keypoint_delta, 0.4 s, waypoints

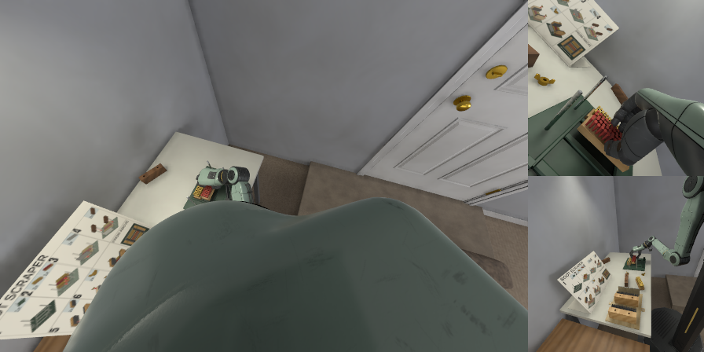R -274 806 367, -23 96 18, -95 -26 17, 29, tips 20 33 148, 27 82 150, 5 80 149, -16 77 145. Base. Camera 890, 0 89 46, 100 0 0

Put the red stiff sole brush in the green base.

R500513499486497502514505497t501533488i500481494m500491497r500496499 B500500500
